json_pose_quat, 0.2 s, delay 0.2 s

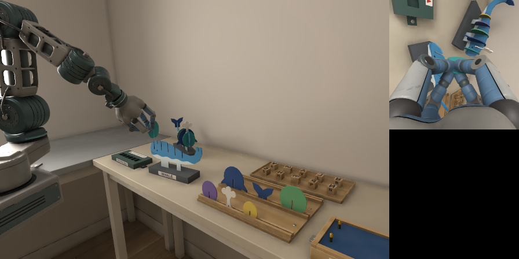R 484 -200 176, 66 -20 -72, 29 -82 49, 2, tips 0 -11 156, 11 0 157, 0 11 157, -11 0 156. Base. Camera -316 -695 383, 91 35 -24, 34 -94 -6
{"arm": {"position": [0.484, -0.200, 0.176], "rotation": [0.193, 0.900, 0.228, 0.318], "gripper": 0.002, "thumb": [0.000, -0.011, 0.156], "index": [0.011, 0.000, 0.157], "middle": [0.000, 0.011, 0.157], "ring": [-0.011, 0.000, 0.156]}, "base": [0.000, 0.000, 0.000]}

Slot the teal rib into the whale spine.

{"arm": {"position": [0.485, -0.198, 0.171], "rotation": [0.192, 0.900, 0.228, 0.319], "gripper": 0.000, "thumb": [0.000, 0.013, 0.140], "index": [-0.027, 0.000, 0.126], "middle": [0.001, -0.027, 0.127], "ring": [0.024, 0.000, 0.127]}}
